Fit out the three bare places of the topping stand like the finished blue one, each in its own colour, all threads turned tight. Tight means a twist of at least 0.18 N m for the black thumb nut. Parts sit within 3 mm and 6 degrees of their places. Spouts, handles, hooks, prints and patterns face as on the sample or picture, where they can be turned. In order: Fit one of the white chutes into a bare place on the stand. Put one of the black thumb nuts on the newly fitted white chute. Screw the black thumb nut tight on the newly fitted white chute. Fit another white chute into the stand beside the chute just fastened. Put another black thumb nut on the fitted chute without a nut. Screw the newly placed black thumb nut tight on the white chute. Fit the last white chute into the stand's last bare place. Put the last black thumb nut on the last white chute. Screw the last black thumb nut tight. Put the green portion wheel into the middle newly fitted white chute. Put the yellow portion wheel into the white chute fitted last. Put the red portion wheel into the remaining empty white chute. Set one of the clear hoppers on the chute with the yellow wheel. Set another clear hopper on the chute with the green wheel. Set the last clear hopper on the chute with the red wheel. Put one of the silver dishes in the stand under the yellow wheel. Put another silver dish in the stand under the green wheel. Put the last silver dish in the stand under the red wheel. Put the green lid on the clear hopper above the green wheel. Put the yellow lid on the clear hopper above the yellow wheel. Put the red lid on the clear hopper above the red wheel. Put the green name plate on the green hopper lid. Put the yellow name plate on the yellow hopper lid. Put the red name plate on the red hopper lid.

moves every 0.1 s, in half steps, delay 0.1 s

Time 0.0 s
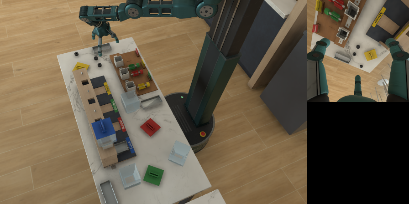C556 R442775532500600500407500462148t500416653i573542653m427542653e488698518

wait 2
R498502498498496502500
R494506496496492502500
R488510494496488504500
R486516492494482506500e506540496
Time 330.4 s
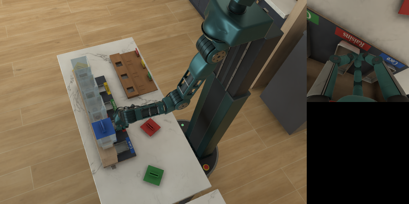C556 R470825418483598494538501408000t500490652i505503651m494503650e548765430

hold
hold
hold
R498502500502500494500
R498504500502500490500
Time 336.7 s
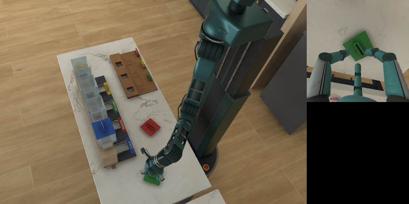C556 R519821352501600501598499519044t500470653i526515652m474515652e561765416

R500500500
hold
hold
hold
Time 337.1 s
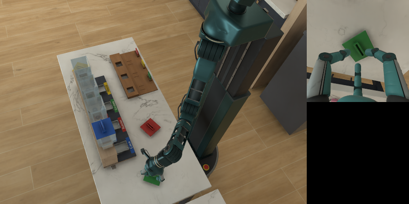C556 R519821352501600500598499519044t500470653i526515652m474515652e561765417

R500516500500498500500
R500530502502498502500
R500534502
R500530500
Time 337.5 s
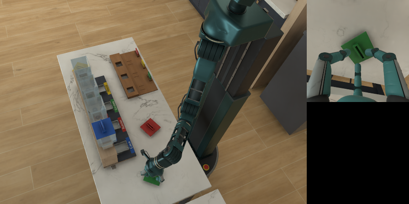C556 R519826353500600501598500520044t500470653i526515652m474515652e561765417

R502526500
R502518500
R500510500
hold
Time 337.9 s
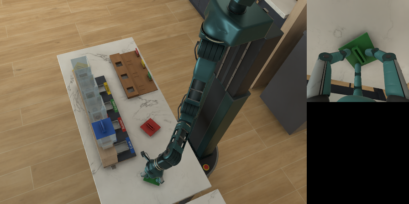C556 R519830353500600501598500520044t500470653i526515652m474515652e561765417

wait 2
Rt500506500i496498500m504498500
hold
Rt500506500i496498500m504498500
Rt500506500i496498500m504498500
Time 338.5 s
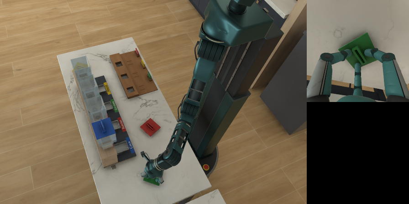C556 R519830353500600500598500520036t500475653i523513652m477514652e561765417

Rt500506500i496498500m504498500
Rt500506500i496498500m504498500
Rt500506500i496498500m504498500
Rt500501500i499500500m504498500
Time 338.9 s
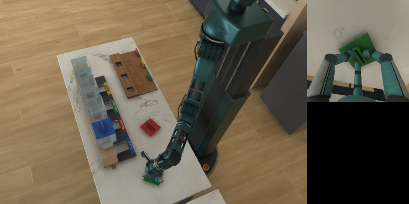C556 R519830353500600500598500520026t500481653i520512653m481511652e561765417

Rm504498500
Rm504498500
Rm504497500
Rm505497500
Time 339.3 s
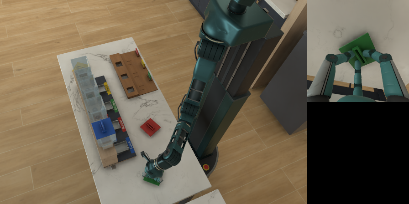C556 R519830353500600500598500520024t500481653i520512653m484509653e561765417

Rm505497499
Rm506497499
Rm506496499
Rt500502499i498499499m502499499
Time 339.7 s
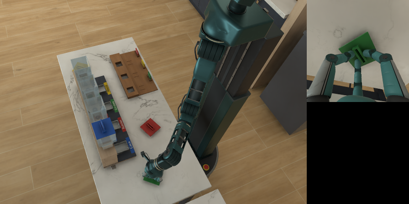C556 R519830352500600500598500520021t500482653i521512653m488507654e561765417

Rt500505498i493496497m506497496
Rt500508497i489494495m509495494
Rt500509496i487492494m512493493
Rt500507497
hold
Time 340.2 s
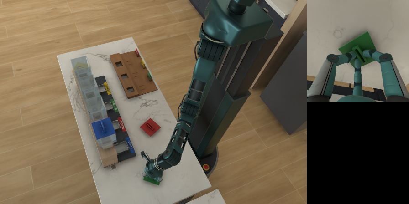C556 R519830353500600501598500520016t500487651i520512652m489506652e561765417

hold
R498480502
R496458504496498502500
R486434516492498504500
